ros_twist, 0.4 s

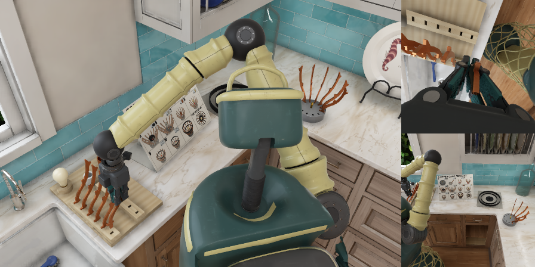R 350 318 193, 0 1 -100, -83 -56 -1, 5. Base. Camera -445 257 1143, 72 -19 -66, -24 -97 1

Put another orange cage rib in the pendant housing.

twist: {linear: {x: 0.049, y: -0.174, z: 0.011}, angular: {x: 0.00, y: 0.00, z: -0.32}}
gripper: {position: 0.000}
cmd_vel: {linear: {x: 0.000, y: 0.000}, angular: {z: 0.000}}
